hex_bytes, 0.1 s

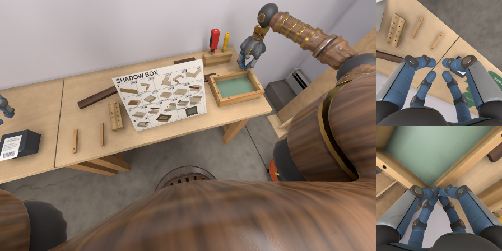R 352 646 706, 0 100 0, -26 0 97, 7, tips 0 -14 180, 12 1 178, -1 12 178, -13 -3 178. L -615 403 227, 0 100 0, 11 0 -99, 28, tips 0 23 179, 23 0 178, 0 -24 179, -24 0 179. Base. Camera 742, 0 91 42, 100 0 0

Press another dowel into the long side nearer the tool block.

805801798800800800E8E8008008008008008008008008008008008007FE8057FF800800800DBF800800800800800800800800800800800800800800800
